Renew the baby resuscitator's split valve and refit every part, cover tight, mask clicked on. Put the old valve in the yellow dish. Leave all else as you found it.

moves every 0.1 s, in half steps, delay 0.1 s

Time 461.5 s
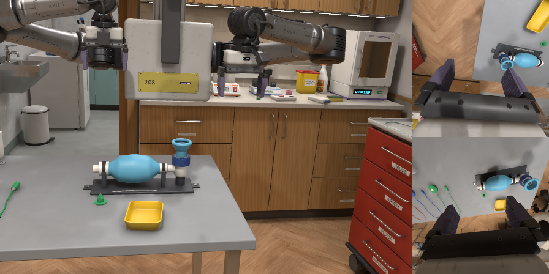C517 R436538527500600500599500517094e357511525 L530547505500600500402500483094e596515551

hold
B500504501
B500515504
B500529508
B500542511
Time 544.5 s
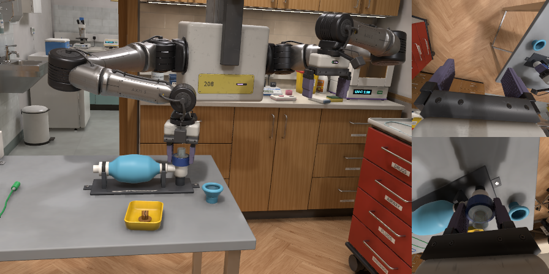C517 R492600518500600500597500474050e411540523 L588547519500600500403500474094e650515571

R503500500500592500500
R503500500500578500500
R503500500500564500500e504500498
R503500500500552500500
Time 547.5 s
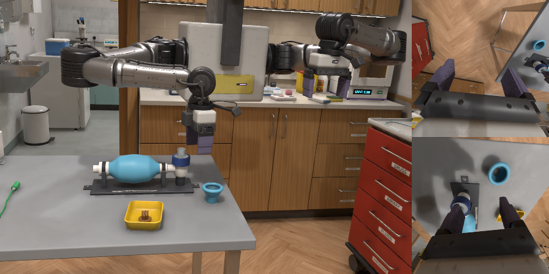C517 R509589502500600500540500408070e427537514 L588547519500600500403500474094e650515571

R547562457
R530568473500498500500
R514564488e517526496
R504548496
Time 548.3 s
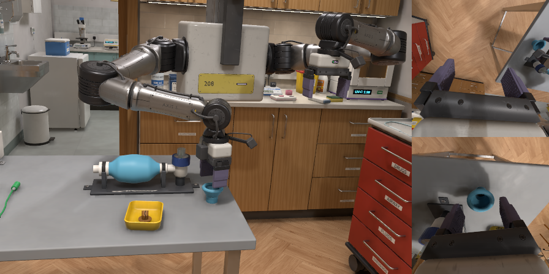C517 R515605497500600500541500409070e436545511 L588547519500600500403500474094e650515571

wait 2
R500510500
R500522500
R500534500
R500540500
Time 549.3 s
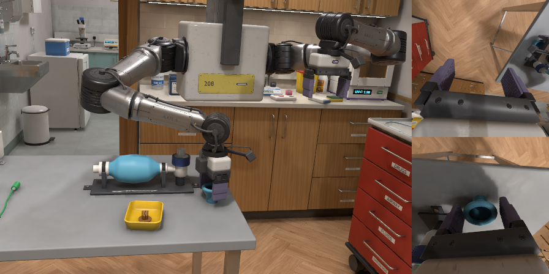C517 R515614497500600500541500409070e437551512 L588547519500600500403500474094e650515571

hold
R500500500500500500460
R500500500500500500460
R500502500500500500460
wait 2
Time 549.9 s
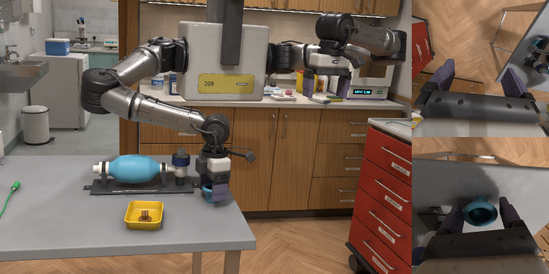C517 R515615497500600500541500409062e437551512 L588547519500600500403500474094e650515571

R500500500500500500460
R500500500500500500490
R500500500500500500490
R500500500500500500490
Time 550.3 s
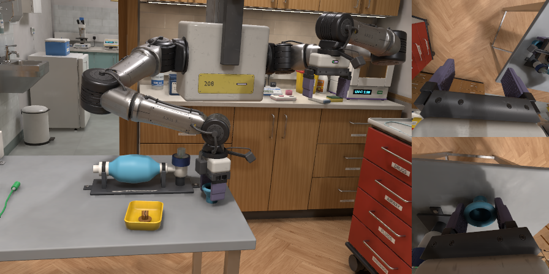C517 R515615497500600500541500409053e437551512 L588547519500600500403500474094e650515571

R500500500500500500490
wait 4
R500484500
R500466500
R497440503e489466498
R492418509500502500500e486452498
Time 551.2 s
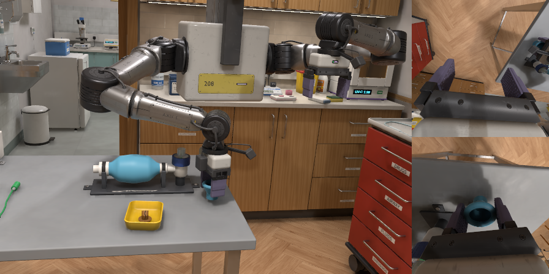C517 R515607497500600500541500409053e436547512 L588547519500600500403500474094e650515571

R480408517
R470408527501504501500
R458414540
R447424549500502500500
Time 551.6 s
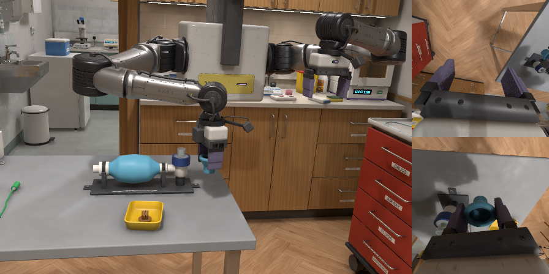C517 R510590502500600500539500408053e428537514 L588547519500600500403500474094e650515571

R438440557500502500500
R434458561501504501500
R443486554e446488535
R458512540e456500528
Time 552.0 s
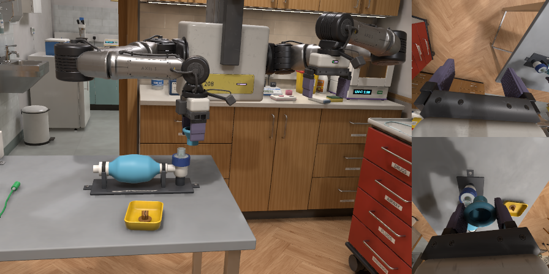C517 R496578514500600499537499407053e414532521 L588547519500600500403500474094e650515571

R477526522e477508517
R492526509
R499514501
hold
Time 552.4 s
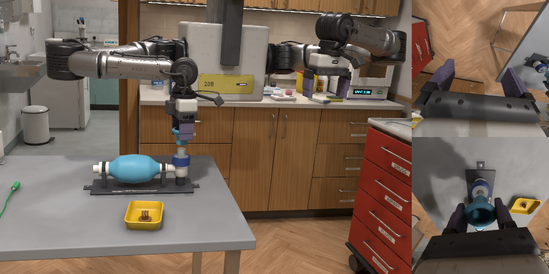C517 R492583518500600500537500407054e411534523 L588547519500600500403500474094e650515571

hold
hold
hold
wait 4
R500506500
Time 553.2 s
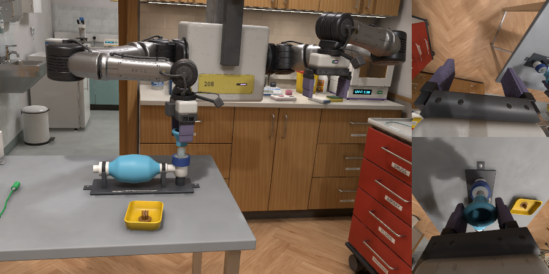C517 R492583518500600500537500407056e410534523 L588547519500600500403500474094e650515571

R500512500500502500500
R500514500
R500512500
R500508500
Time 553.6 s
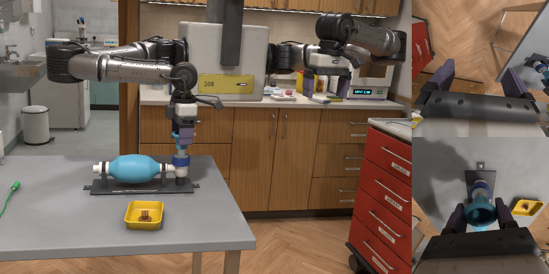C517 R492585518500600500536500407056e411535523 L588547519500600500403500474094e650515571

R500506500
hold
R500502500
hold
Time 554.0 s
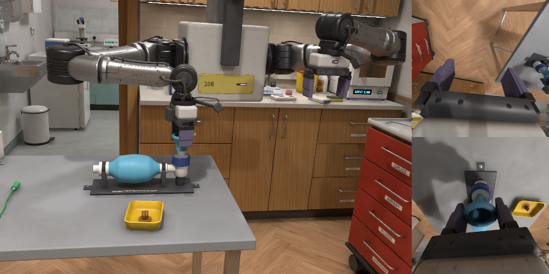C517 R492586518500600500536500407056e411536523 L588547519500600500403500474094e650515571

hold
R499506499
R499512499
R500514500
R500512500
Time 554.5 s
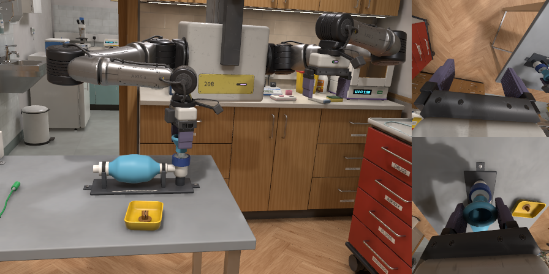C517 R492588518500600500536500407056e411537524 L588547519500600500403500474094e650515571

R500510500
R500510500
R500510500
R500512500
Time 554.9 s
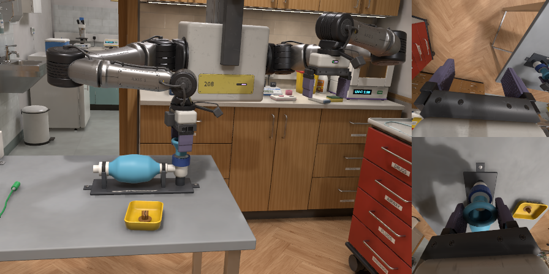C517 R492590518500600500536500407056e410538524 L588547519500600500403500474094e650515571

R501516501
R503518503
hold
hold
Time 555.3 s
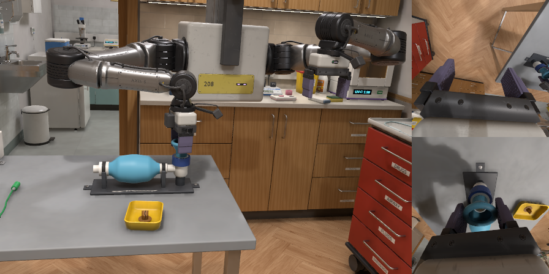C517 R492591518500600500536500407056e411538523 L588547519500600500403500474094e650515571

R501506501
R500500500
R500498500
R500496500
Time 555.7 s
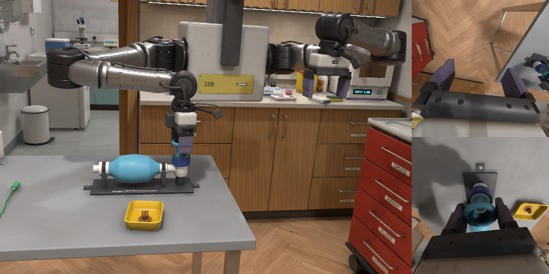C517 R492591518500600499536500407056e411538524 L588547519500600500403500474094e650515571

R500496500501498499500
hold
hold
hold
R500498500500498500514
R500500500
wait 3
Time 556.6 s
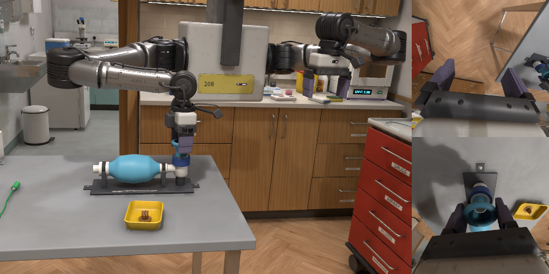C517 R492591518500600499536499407060e411538524 L588547519500600500403500474094e650515571

hold
hold
hold
R500486500
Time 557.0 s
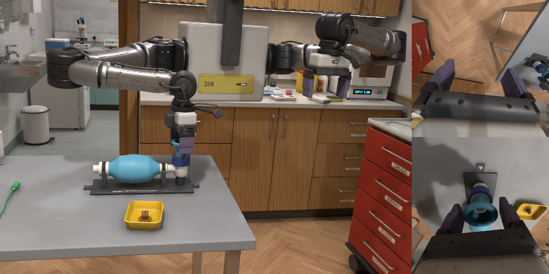C517 R492591518500600500536500407070e411538524 L588547519500600500403500474094e650515571

R500470500
R500448503
R496432510500500500524
R491420524
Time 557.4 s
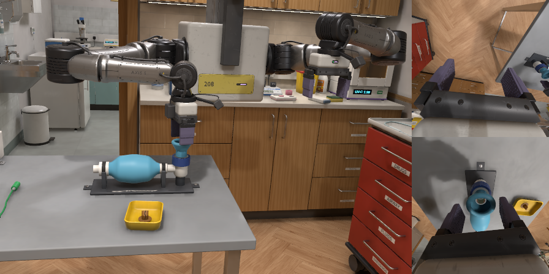C517 R492580519500600499536499407070e410533524 L588547519500600500403500474094e650515571

R488416540e488454510
R488424543
R489438539
R491466527
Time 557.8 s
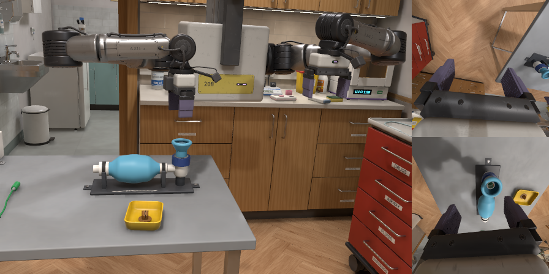C517 R489563528500600499537499407094e407525526 L588547519500600500403500474094e650515571

R495488517
R498498509
hold
R500500500
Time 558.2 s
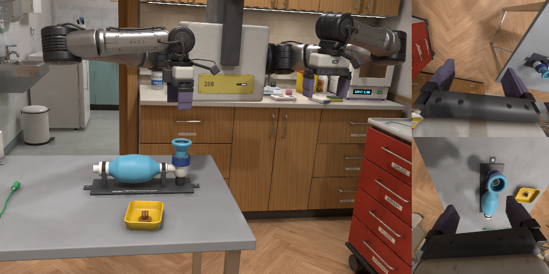C517 R488562530500600499536499407094e407524527 L588547519500600500403500474094e650515571

hold
hold
hold
hold
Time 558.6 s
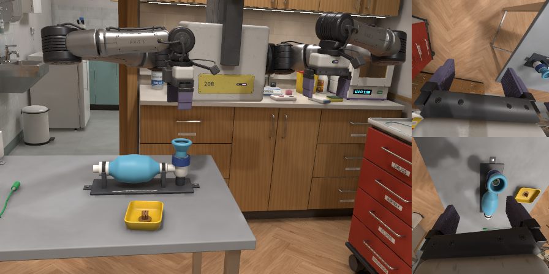C517 R488562530500600499536499407094e407524527 L588547519500600500403500474094e650515571

hold
hold
